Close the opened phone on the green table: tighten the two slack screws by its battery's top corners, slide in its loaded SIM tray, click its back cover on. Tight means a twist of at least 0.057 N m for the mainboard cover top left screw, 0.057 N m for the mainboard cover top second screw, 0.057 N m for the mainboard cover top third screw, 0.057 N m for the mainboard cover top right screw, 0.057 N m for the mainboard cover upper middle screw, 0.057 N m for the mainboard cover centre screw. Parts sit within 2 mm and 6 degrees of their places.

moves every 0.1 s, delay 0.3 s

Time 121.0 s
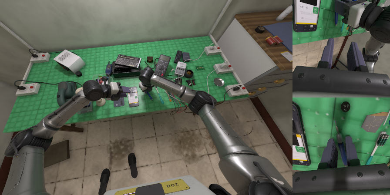C566 R501664335500600500586500551020e570619292 L470630312567568529563427528030e379613245

R499487527502493502500 L459514469488483527500e491486498
R500495513 L460512469489484526500
R500499503 L464511471490485524500
L473508478492489518500
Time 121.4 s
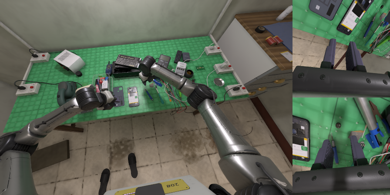C566 R500654348497600502580501561037e566610297 L453636300528592528575460554024e373605241

L483505486494493512500
L491502493497496507500
L497501497
L500501499
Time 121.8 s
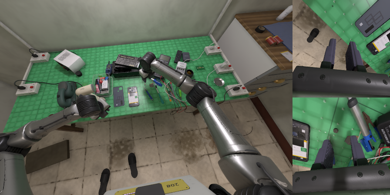C566 R500653352496600503578501563037e565609298 L438641288491598517568493573024e371603240

hold
hold
hold
R501500501
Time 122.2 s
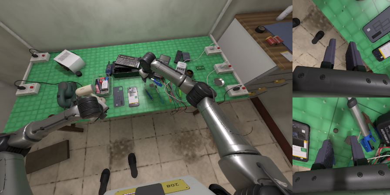C566 R500653352496600503578501563037e565609298 L435641286484598515566499575024e371603241

R503500500 B500500502
R505500500500501500500 B500500504
R506500500 B500500506
R508500500500502500500 B500500508
R511500500 B500500510
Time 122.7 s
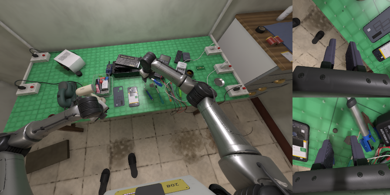C566 R501653352496600503578501563037e566609298 L435642286484598514566500575024e371603241

R513500500500502500500 B500500511
R515500500500503500500 B500500513
R517500500500503500500 B500500515
R518501500500503500500 B500500516
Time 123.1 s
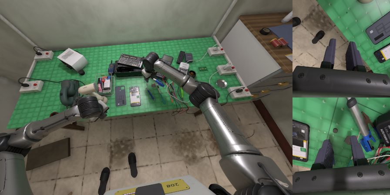C566 R505653352496600503579501561037e569609297 L435642286484598514566500575024e371603241

R519501499499504500500 B500500518
R521500499499504500500 B500500519
R523500499500504500500 B500500520
R523500498500504500500 B500500521
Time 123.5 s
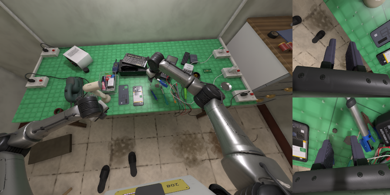C566 R513653352497600503582501557037e576610296 L435642286484598514566499575024e371603241

R524500497500504500500e522498495 B500500522
R525500496500505500500 B500500523
R526500497500505500500 B500500523
R526500496500505500500 B500500524
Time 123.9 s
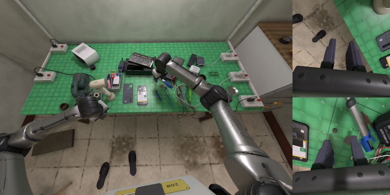C566 R523653351497600503586501552037e584611294 L435642286484598514566499575024e371603242

R526500495500505500500 B500500524
R526500495500505500500 B500500524
R526500495500505500500 B500500524
R525500494500504500500 B500500524
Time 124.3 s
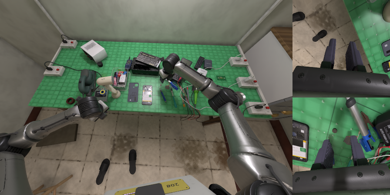C566 R534653349497600504589501545037e594611290 L435642286484598514566499575024e371603242

R524500494499504500500 B500500523
R523500494499505500500 B500500522
R523500493500504500500 B500500521
R522500493500504500500 B500500520
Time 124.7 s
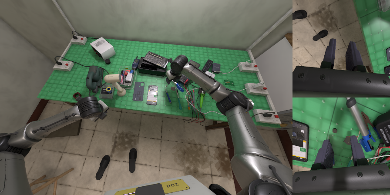C566 R545653347497600504592501539037e603611286 L435642286484598514566499575024e371603242

R520500494500504500500 B500500519
R519500494500504500500 B500500518
R517500494500503500500 B500500517
R516500494500503500500 B500500516
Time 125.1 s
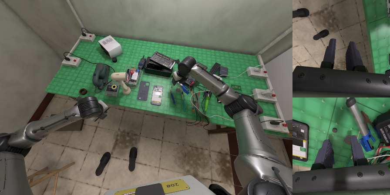C566 R555653344497600504595501532037e611610282 L435642286484598514566499575024e371603242

R514500495500503500500 B500500514
R512500495 B500500512
R510500496500502500500 B500500510
R509500497 B500500508
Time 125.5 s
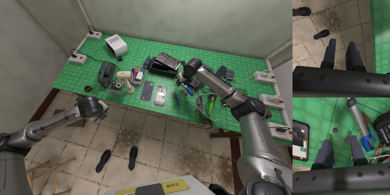C566 R562653341498600504596501528037e617610277 L435642286484598514566499575024e371603241

R506500498500501500500 B500500506
R504500498 B500500504
B500500503
hold
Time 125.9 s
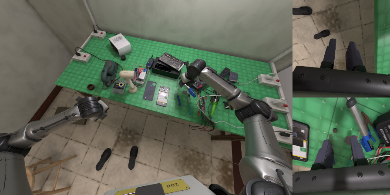C566 R567653340498600504597501525037e620609275 L435642286484598514566499575024e371603241

R501500500
hold
hold
hold
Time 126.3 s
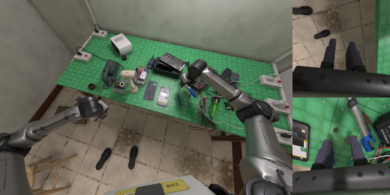C566 R567653339498600504597501525037e621609275 L435642286484598514566500575024e371603241

R503500506501498500500
R506501514501496500500
R510501525502494501500
R514501535503492501500
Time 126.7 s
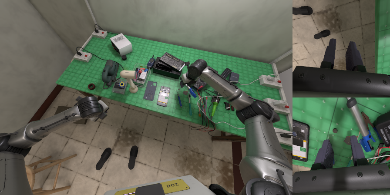C566 R568653340498600504597501525037e621609275 L435642286484598514566500575024e371603241

R516501540503490501500
R517502541504489501500
R516503539504490501500
R515506535503491501500
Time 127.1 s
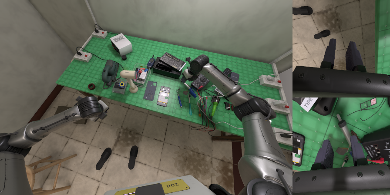C566 R573653352496600507594501535037e618608278 L435642286484598514566500575024e371603241

R510510525503493500500
R506513515502496500500
R503513506501498500500
R501509502
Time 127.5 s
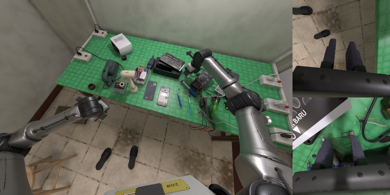C566 R580656368493599510588501548037e610606285 L435642286484598514566500575024e371603241

R500505500
hold
hold
hold
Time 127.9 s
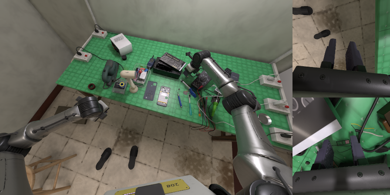C566 R581660370493599511586501551037e606607287 L435642286484598514566500575024e371603241

R500504500
R500509501
R499513501500499500500
R499515500
R500513500
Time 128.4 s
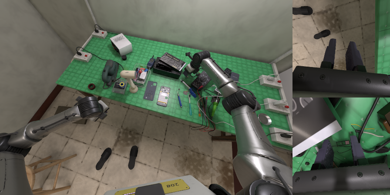C566 R581661370493599512586500551037e606607287 L435642286484598514566500575024e371603241

R500510500
R500506500
R500503500
hold
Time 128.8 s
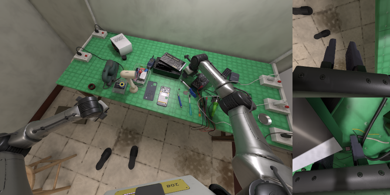C566 R581667371493599511586501551037e604609287 L435642286484598514566500575024e371603241

R500502500501500501497
hold
hold
hold
hold
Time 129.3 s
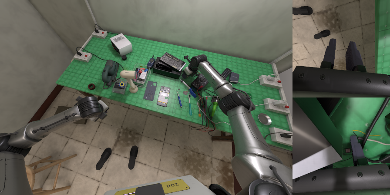C566 R581668370493599512586500551037e604610287 L435642286484598514566500575024e371603241

R499503499500499500497
hold
R499502499499500500497
hold
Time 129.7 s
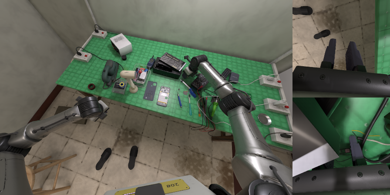C566 R581668371492599512586500551034e604610286 L435642286484598514566499575024e371603241

R499502499
hold
hold
R499501499
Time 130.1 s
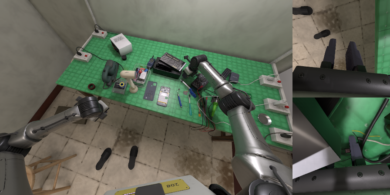C566 R581668371493599512586500552032e603610287 L435642286484598514566500575024e371603241

R499500500
R500495501
R500489501
R499483500501501500500
R498480497500502500500
R495483490500504500500
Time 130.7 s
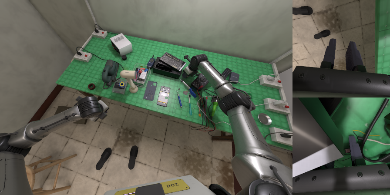C566 R581667371493599512586500552032e604609287 L435642286484598514566500575024e371603241

R491488481500508500500e518498490
R487495472500511500500
R485498468500513501500
R482500468499514501500
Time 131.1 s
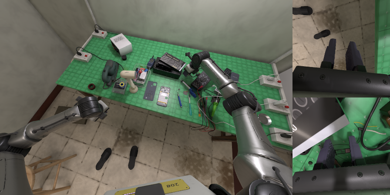C566 R579659368493599513588500547032e607608285 L435642286484598514566499575024e371603240

R480501471499515500500
R475501480500517500500
R470502491500518500500
R464502502500520500500
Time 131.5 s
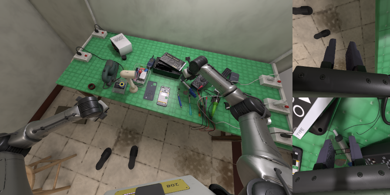C566 R572658355496599513596500529032e615609279 L435642286484598514566500575024e371603241

R460502508500521501500
R460503511500520501500
R464504510500519500500
R472507507500514500500
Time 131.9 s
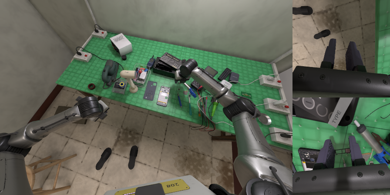C566 R558659352500599515600500500032e610614280 L435642286484598514566500575024e371603241

R481510505500509500500
R491510503500505500500
R498508501
hold
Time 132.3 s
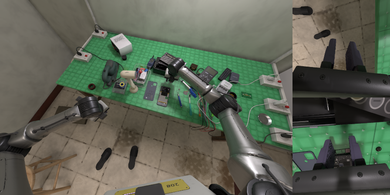C566 R544661356503599514597501476032e596617286 L435642286484598514566500575024e371603241

R500502499
hold
R500500500
hold
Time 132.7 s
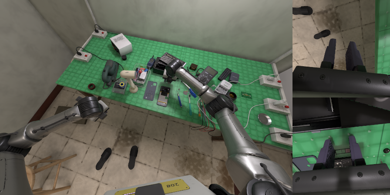C566 R542664356503599514596501473032e593619286 L435642286484598514566500575024e371603241

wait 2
R500502500
R500504500
R500507500
R500508500
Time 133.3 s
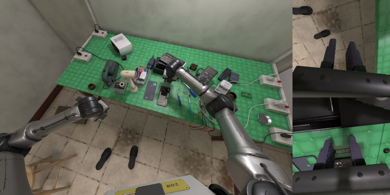C566 R542664356503599514596501473032e593619286 L435642286484598514566500575024e371603241

R500506500e500499501
R500504500
R501502500
R500502500500500500507
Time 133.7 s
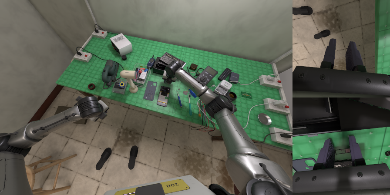C566 R542667356503599514596501473032e592620286 L435642286484598514566500575024e371603241

hold
hold
hold
hold
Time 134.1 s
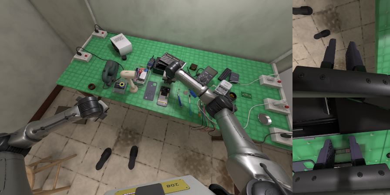C566 R543668356503599514596501473032e592620286 L435642286484598514566500575024e371603241

hold
R500497499
R501493499
R501486499
R501482496501500499540
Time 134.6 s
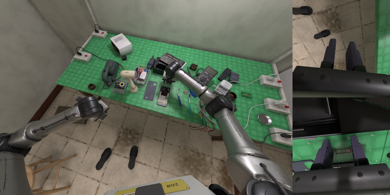C566 R542668356503599514596501473039e592620286 L435642286484598514566500575024e371603241

R503482486504500499540
R506485474508501498540
R510490461511501497540
R512493453513500496540
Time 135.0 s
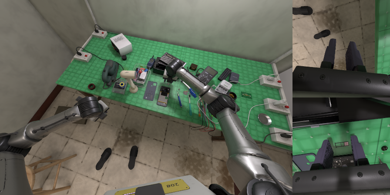C566 R543661354504599515596500473039e594618286 L435642286484598514566499575024e371603240

R512494451514500495538
R510494455513500496500e530500476
R507496466510500497500e522498483
R505497479506500498500
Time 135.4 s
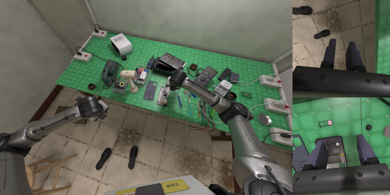C566 R547657337509594533596500472064e608620277 L435642286484598514566499575024e371603241

R503499490
R501500497501500500500
R500500499
hold
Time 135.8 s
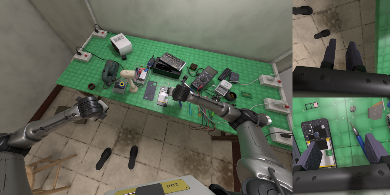C566 R550655324513588545596500473089e618620269 L435642286484598514566499575024e371603241

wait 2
R499500501
R497500501 B500500498
R495500502500499500500 B500500495
R493500503500498500500 B500500493
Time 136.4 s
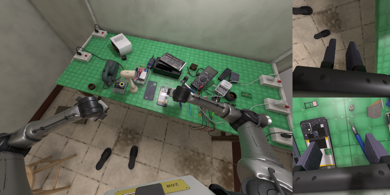C566 R550655323513588545596500473089e618620268 L435642286484598514566500575024e371603241

R491500503500498500500 B500499491
R489500503500498500500 B500499488
R488500504500497500500 B499499486
R485500504500497500500 B499500485
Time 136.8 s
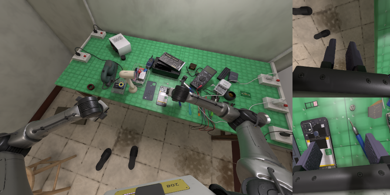C566 R548655324512588545597500474089e617620269 L435642286484598514566500575024e371603241

R483500504500497500500 B500499483
R481500505500496500500 B500499481
R481499507500495499500 B499499480
R480500504500495500500 B500499479
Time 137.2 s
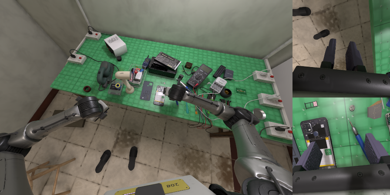C566 R543655326510588546597500478089e612622272 L435642286484598514566500575024e371603241

R478501503500496500500 B500499478
R477500505500496500500 B499499477
R476499504500495500500 B500499477
R477500503500495500500e483500509 B500499476
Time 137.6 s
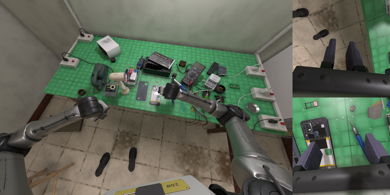C566 R534655328507588546599500484089e606624276 L435642286484598514566500575024e371603241

R477500504500495500500e483499509 B499499476
R477500502500496500500e483500508 B500499477
R477501501500496500500 B500499478
R478499502500495500500 B500499479
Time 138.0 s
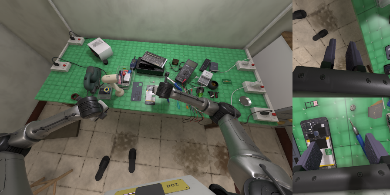C566 R524655330504588547600500491089e598625279 L435642286484598514566500575024e371603241

R480499501500495501500 B500499480
R481500501500496501500 B499499481
R483501500500497500500 B500499482
R484501499500497500500 B500499484
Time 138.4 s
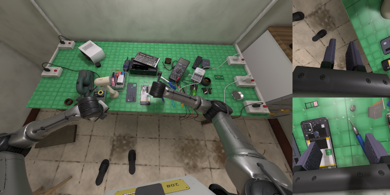C566 R514655331501588547600499498089e590625283 L435642286484598514566500575024e371603241

R486499501500497500500 B500499486
R488499499 B500499488
R491500500500498500500 B500500490
R492500500 B500500492
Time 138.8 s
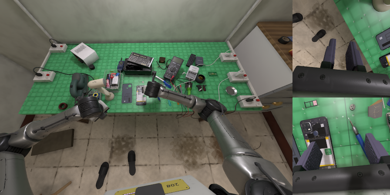C566 R506655331498588547600500503089e584626284 L435642286484598514566500575024e371603241

R494500500 B500500494
R497500500
hold
hold
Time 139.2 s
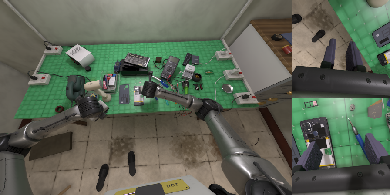C566 R502655331497588547600500506089e581626285 L435642286484598514566500575024e371603241

L505502507499500500500
L511504516497500500500
L519507529494500500500
L525509540493500499500
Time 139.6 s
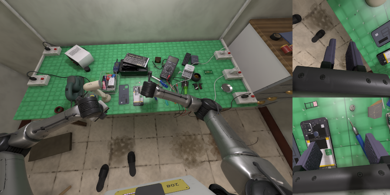C566 R501655331497588547600500506089e580626285 L435642286484598514566500575024e371603241

L527510547493498499500
L525508549494495500500
L518503553497489501500
L511500556500484502500e537493532
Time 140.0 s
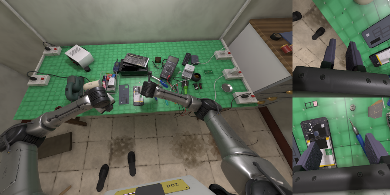C566 R501655331497588547600500506089e580626285 L443645298485599507566505575024e381606252

L508499554502481503500e536491529
R498500499 L510501550504479503500e537493525
R493502492 L518508542505479502500
R485504483 L525514535505481502500
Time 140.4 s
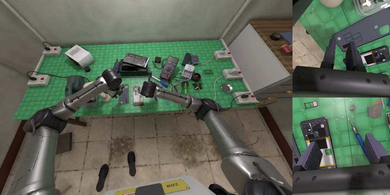C566 R501655331497588547600500506089e580626285 L451647320484599498554511584024e398606267

R473506472 L529519530505482501500
R466508466 L531520528505482501500
R470507470 L530520526504483501500
R480505479 L528519524504484501500
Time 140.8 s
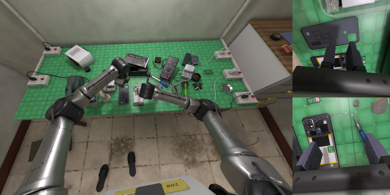C566 R498656327497588547600500506089e577628285 L459650339481598497526508596024e416605277

R491502490 L522514518504488501500
L515508512503493501500
L506504506502496501500
L502502503
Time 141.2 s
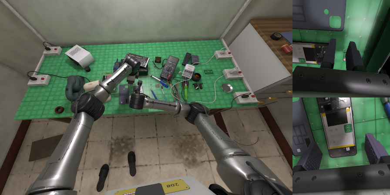C566 R486658315497588547600500506089e567632282 L472659351480598497500503600024e440605282

hold
hold
hold
R500503501500500500497
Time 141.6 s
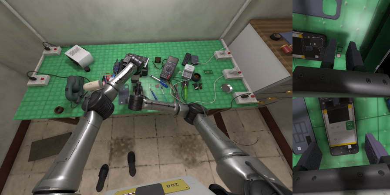C566 R485659314497588547600500506089e566633282 L476661354479598498493500600024e448603283

R500507501
R500511500e502500499
R501513500501500500500
R501512501
R501510500
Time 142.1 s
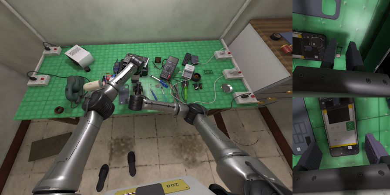C566 R485660315497588547600500506089e566633281 L476661354479598498493500600024e448603283

R500507500
R500504500
R500502500
hold
